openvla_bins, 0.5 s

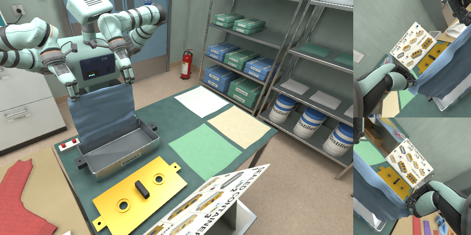R -338 -67 622, -6 76 64, 64 52 -56, 0, tips 12 34 103, 17 43 105, 3 43 104. L -200 -145 733, -5 76 65, -65 -52 56, 0, tips 14 -49 101, 18 -59 105, 4 -58 104. Base. Camera 1517, 6 -76 -65

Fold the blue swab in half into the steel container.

128 129 127 128 128 128 0 128 128 128 128 128 128 128 128 128 128 128 127 128 128 128 0 128 128 128 128 128 128 128 128 128 128 128 128
